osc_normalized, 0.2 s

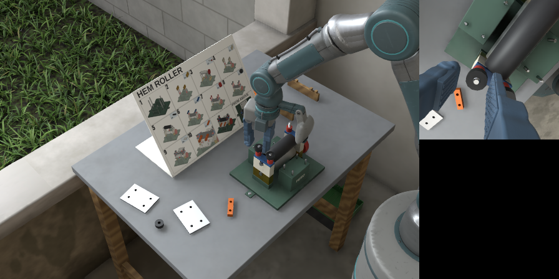R 507 118 164, 0 0 -100, -91 -42 0, 35. Base. Camera -177 817 1189, 56 -42 -72, -62 -78 -3

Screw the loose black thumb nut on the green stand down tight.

[0.032, -0.034, -0.020, -0.009, -0.004, 0.713, 0.22, 0.000, 0.000, 0.000]
